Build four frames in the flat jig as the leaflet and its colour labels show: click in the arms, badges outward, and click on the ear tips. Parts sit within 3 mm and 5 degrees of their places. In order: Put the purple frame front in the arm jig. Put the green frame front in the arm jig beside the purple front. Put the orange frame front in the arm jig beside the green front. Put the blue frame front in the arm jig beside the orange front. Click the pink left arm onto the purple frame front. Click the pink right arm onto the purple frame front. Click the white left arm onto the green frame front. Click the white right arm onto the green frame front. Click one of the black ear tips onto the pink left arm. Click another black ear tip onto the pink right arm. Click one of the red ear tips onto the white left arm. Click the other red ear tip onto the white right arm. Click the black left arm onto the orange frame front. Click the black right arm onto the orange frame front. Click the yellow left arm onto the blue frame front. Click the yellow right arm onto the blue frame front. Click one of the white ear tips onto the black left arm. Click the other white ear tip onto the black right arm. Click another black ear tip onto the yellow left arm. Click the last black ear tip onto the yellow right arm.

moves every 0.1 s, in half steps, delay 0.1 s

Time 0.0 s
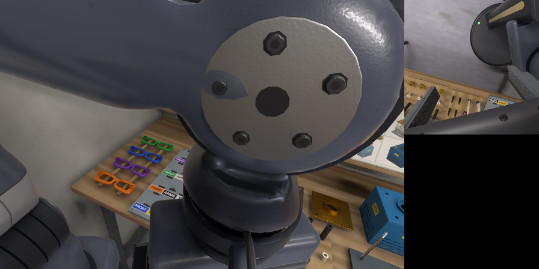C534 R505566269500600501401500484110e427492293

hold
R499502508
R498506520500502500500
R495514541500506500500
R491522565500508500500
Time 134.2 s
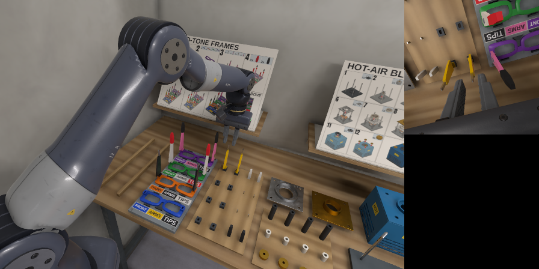C534 R533611400500600501409499541023e481523342

R497518500
R497536500
R499548498
R499544498
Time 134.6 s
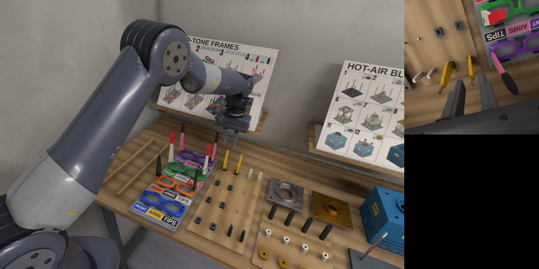C534 R533615400500600501409499541023e481524343

R499534498
R499524498
R499516498
R499506498
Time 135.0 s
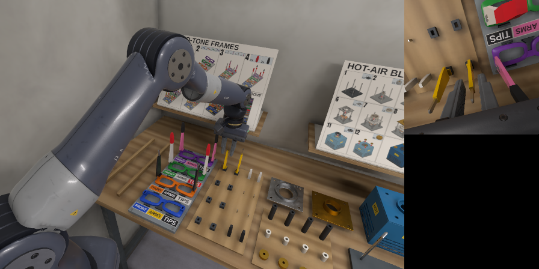C534 R533623400500600501409499541023e483527344

hold
R499498498500500500478
hold
hold
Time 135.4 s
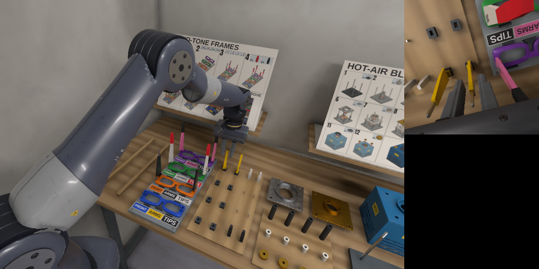C534 R533625400500600501409499541022e483528345

hold
hold
hold
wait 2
R499486498
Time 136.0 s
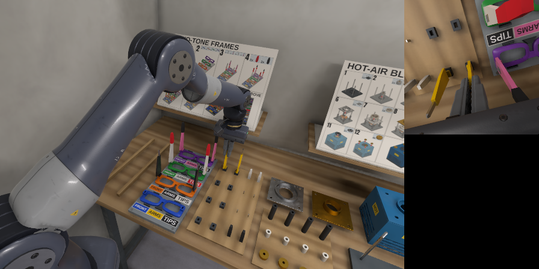C534 R533625400500600501409499541004e483528345

R499468498
R499442498
R499420498
R500402497
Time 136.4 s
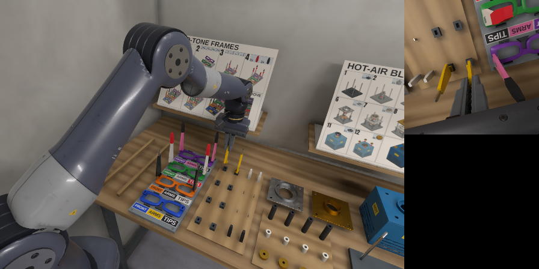C534 R533616400500600501409499541004e482525343

R500392497
R496392495
R489394493
R472412485
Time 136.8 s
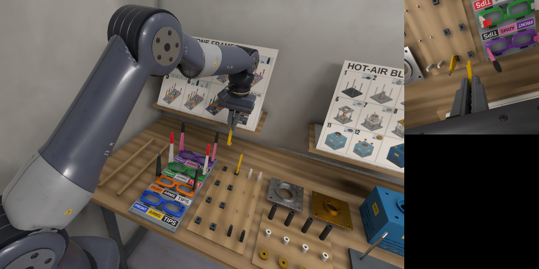C534 R533593400500600501409499541004e478519339

R453436474
R431464464
R413490455
R407508450
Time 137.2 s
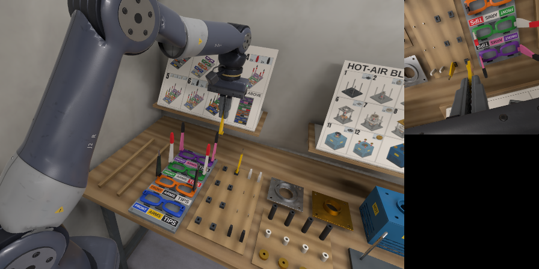C534 R521581393500600501409499541004e470509331

R407516450
R407518450
R404518450
R405518449
